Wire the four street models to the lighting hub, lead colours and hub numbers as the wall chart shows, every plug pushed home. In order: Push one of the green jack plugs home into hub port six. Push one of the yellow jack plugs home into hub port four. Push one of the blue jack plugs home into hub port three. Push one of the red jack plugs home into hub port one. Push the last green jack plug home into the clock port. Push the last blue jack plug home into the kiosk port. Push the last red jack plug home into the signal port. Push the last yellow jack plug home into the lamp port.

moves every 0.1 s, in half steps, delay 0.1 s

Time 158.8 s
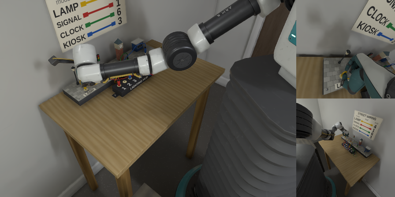C543 R431644426486599497476500597002t517533608i518558608m506543574r490540566l479539560e525590399

R503496495
Rt500501500
R503496498
hold
Rt500501499
hold
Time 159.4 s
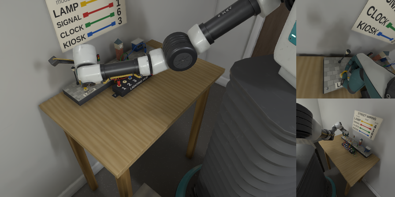C543 R432644426486599497476500597000t518536607i518558608m506543574r490540566l479539560e525591398

Rt500504499i501495500
hold
R503496500i501495499
Rt500503498i501495497r500500499
Rt502515490i503484489m500500497r500500497l500500498
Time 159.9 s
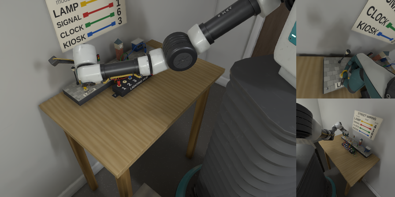C543 R432644426486599497476500597000t518538607i519555609m506543574r490540566l479539560e525591398

Rt503524482i505476480
Rt504527479i506474477m500500497r500500497l501500497
Rt504527478m500500497r500500497
Rt504525482i506475480m500500497r500500497l501501497
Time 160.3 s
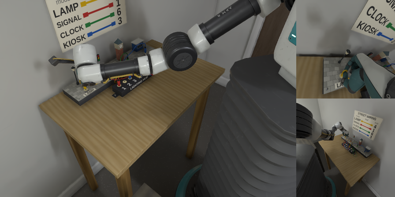C543 R432644426486599497476500597000t518538606i519555609m506543571r490540563l479539557e525591399

Rt503521485i505478483m500500497r500500497
R503498498t502517489i504481487m500500497r500500497l500500498
Rm500500497r500501497l500500498
Rt502516490i504483488m500500497l500500498
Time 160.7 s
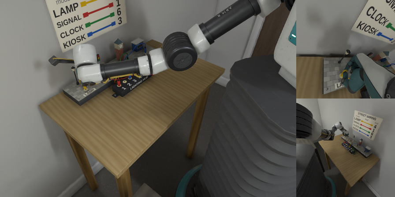C543 R432644426486599497476500597000t518538607i519555609m507543567r490540559l479540554e525591399

Rt503519487i505480485m500500497r500501498l500501498
Rt503522485i505478483l500501498
Rt504524482i506476480m500501498r499501499
R506500498t505528478i507473476l500501499
R509504498t505529477i507472475m500501499r499501499
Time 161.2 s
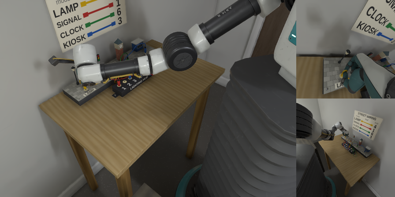C543 R432644426486599497476500597000t518538607i519555609m507544563r490541557l478541551e525591399

R510508497r500502499
R510514497
R509520498
R508526497
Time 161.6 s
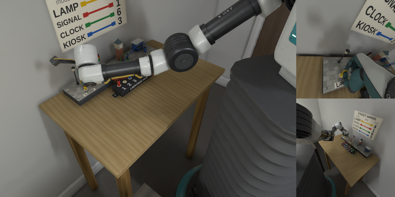C543 R432644426486599497476499597000t518539607i519555609m507545563r490543556l478542551e526592399

R509530495
R509534495
R508528497
R508528497
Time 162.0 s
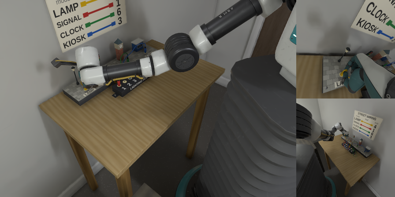C543 R433646426485599497476499597000t517539606i519556609m507545563r490543556l478542551e526592399

hold
hold
R506516498
R505506496
R503500498
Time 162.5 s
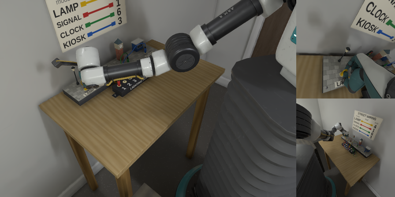C543 R433646426485599497476499597000t517540606i519556608m507545563r490543556l478542551e526592399

R503494498
R503494498
hold
Rt505524480i507472477
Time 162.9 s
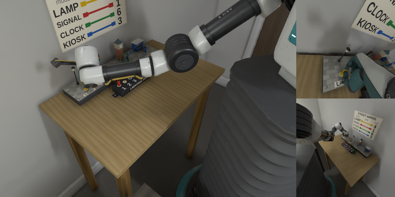C543 R433646426486599497476500597000t517540607i518556609m507545563r490543556l478542551e526592399

Rt504521483i506475481m500501499r500500499
Rt503518487i505478485m500501498r500501498l500501499
R503496498t503515490i504481487m500500499r500500499
R503498498t501503496i501496494m500499505r500500503l500499501
R503500498t500488500i499512498m500499508r500497509l502496505
Rt500483499i498519498m500499511r500498507l502496507
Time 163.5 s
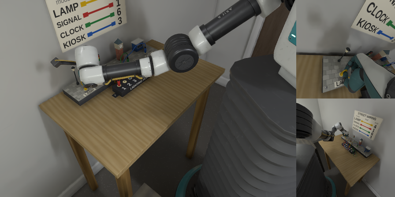C543 R433646426486599497476500597000t517539606i519556608m507544564r490543557l478542551e527592399

R509486498t499482500i497519500l501499507
R521466501498500504500t499486500i499509500m500500505r500500502
R534448491496496508500r500500502l500501503
R540434473496492514500t500498501r500500502
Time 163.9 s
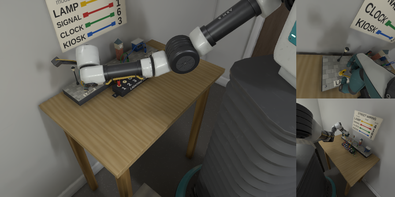C543 R435643426485599496476500597025t516519606i516575607m507544574r490541563l479539559e531597400

R541432449494488518500t500501500r500500502
R533436423493486523500t500502500
R525442406491484525500r500499501
R523444400493486523500
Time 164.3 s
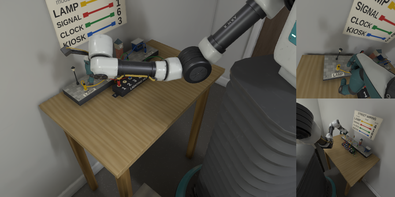C543 R441632417475596491469501595025t516519606i517574607m507544574r490541565l479539560e540605398

R524444412493488521500
R525456432494492515500
R521470453496494508500
R514486473
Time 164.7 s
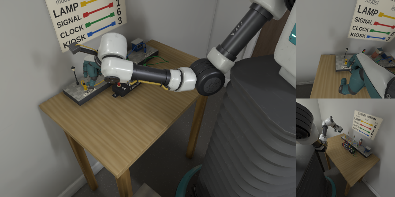C543 R445622399462591484462500592025t516520606i517574607m507544574r490540566l479539560e547609387

hold
hold
hold
R502496499
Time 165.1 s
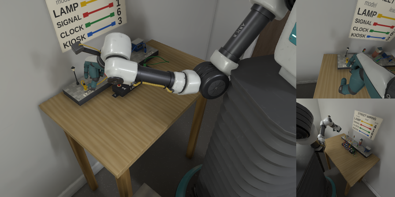C543 R447620396462591483460500592025t516520606i517574607m507544574r490540566l479539560e549609385

hold
hold
hold
hold
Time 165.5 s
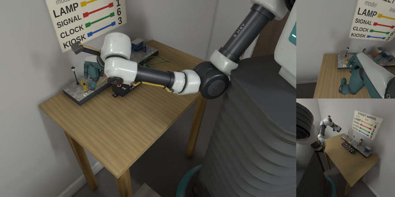C543 R446620396462591483460500592024t516520606i517574607m507544574r490540566l479539560e549609385

hold
hold
hold
hold
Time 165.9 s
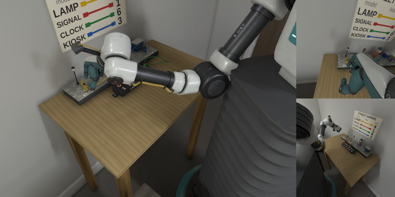C543 R446620396462591483460500592024t516520606i517574607m507544574r490540566l479539560e549609385

done
